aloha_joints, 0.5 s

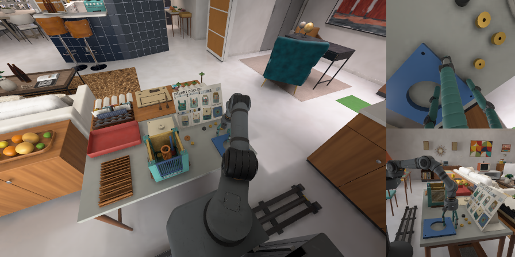R joints 41 -9 74 65 -12 48 -134, 572 -353 16, 0 0 -100, 100 -2 0, 92. Torso joints 821. Base. Camera 13 139 874, 62 -25 -74, -37 -93 0
[0.717, -0.149, 1.294, 1.129, -0.214, 0.835, -2.345, 0.72, 0.821, 0.000, 0.000, 0.000]

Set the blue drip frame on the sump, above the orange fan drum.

[0.717, -0.149, 1.294, 1.129, -0.214, 0.835, -2.345, 0.35, 0.821, 0.000, 0.000, 0.000]
